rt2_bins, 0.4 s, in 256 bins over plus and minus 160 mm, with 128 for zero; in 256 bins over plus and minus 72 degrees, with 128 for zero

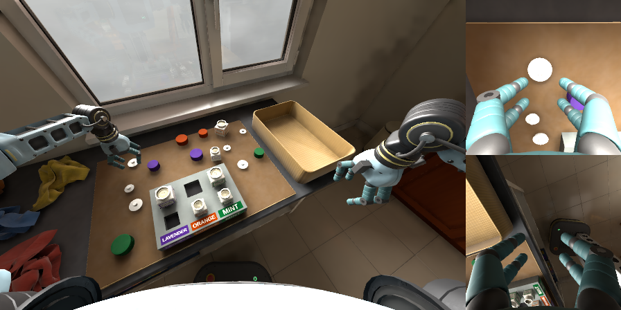R 324 -321 194, 0 0 -100, -100 -9 0, 53, tips 19 -35 131, 19 34 131, -19 34 131, -19 -34 131. L 518 426 63, 0 -1 -100, 41 -91 1, 45, tips 19 31 131, 19 -31 131, -19 -31 131, -19 31 131. Base. Head 0 51. Camera 129 0 579, 63 0 -78, 0 -100 0

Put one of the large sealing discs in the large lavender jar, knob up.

0 128 128 128 128 128 128 133 128 128 128 128 128 128 128 128 128 128 128 128 128 129 126 128 128 128 150 128 128 128 128 128 128 128 128 128 128 128 128 128 128 128 128 128
